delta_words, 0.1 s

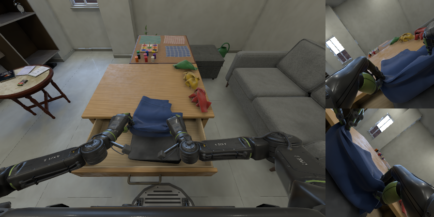R 48 545 339, 3 85 53, -37 -48 79, 3, tips 17 30 124, 22 50 125, 3 45 125, -12 46 122, -28 87 110. L -156 507 324, 21 85 48, -13 51 -85, 0, tips 10 -42 120, 22 -49 125, 4 -61 123, -12 -56 120, -28 -86 110. Base. Head 0 50. Camera 1336, 0 77 64, 100 0 0

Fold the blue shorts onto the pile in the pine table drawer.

R left 1 down 5 near 12 tipnear 1 cw 1 tipleft 1 close 3t503533485i496478489m502492495r500501500l500501500 L down 6 near 13 tipnear 1t510478488i496521490m500502499r500500500l500500500 B500500500
